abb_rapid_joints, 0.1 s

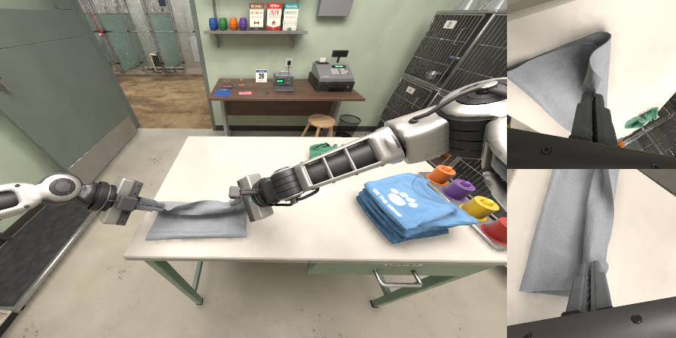R joints 96 20 -126 108 -136 21 0, 420 54 909, 26 61 -75, 77 33 54, 2. L joints 80 81 -107 109 112 -34 -109, 415 281 909, 33 -55 -77, 79 -28 54, 2. Torso joints 454. Base. Head 0 43. Camera 123 0 1333, 73 0 -68, 0 -100 0
T_ROB_R: MoveAbsJ [96.1,20.1,-125.8,107.9,-135.8,21.4,0.0], vmax, fine, tool0;
T_ROB_R: g_MoveTo 1.7;
T_ROB_L: MoveAbsJ [79.9,81.0,-106.5,109.4,112.4,-33.9,-108.8], vmax, fine, tool0;
T_ROB_L: g_MoveTo 2.3;
Set_torso [454.4];
Set_base [0.0,0.0,0.0];
Set_head [-0.1,42.9];

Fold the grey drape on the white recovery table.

T_ROB_R: MoveAbsJ [93.2,22.0,-124.9,108.6,-138.1,20.2,-7.7], vmax, fine, tool0;
T_ROB_R: g_MoveTo 2.0;
T_ROB_L: MoveAbsJ [77.1,81.8,-106.0,108.3,119.1,-33.7,-124.0], vmax, fine, tool0;
T_ROB_L: g_MoveTo 0.0;
Set_head [0.0,42.8];
